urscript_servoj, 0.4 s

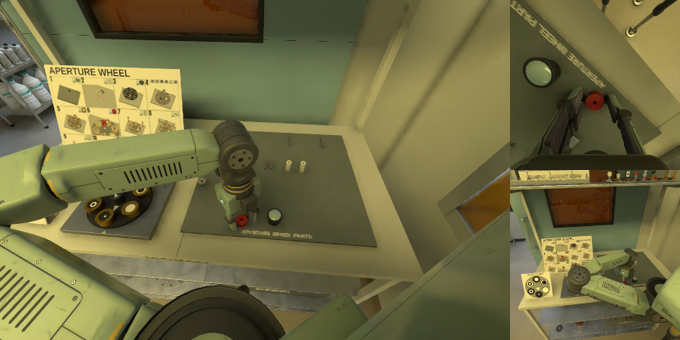R joints -46 106 79 143 72 84 -107, 478 -136 831, 0 0 -100, -17 99 0, 41. Torso joints 582. Base. Camera 226 -38 1311, 59 -32 -74, -48 -88 0
servoj([-0.8071, 1.8433, 1.3823, 2.4931, 1.2544, 1.4635, -1.8681])
rq_move(168)
set_torso([0.582])
set_base([0.000, 0.000, 0.0000])

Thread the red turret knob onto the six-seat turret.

servoj([-0.8066, 1.8427, 1.3855, 2.4947, 1.2587, 1.4610, -1.8696])
rq_move(217)
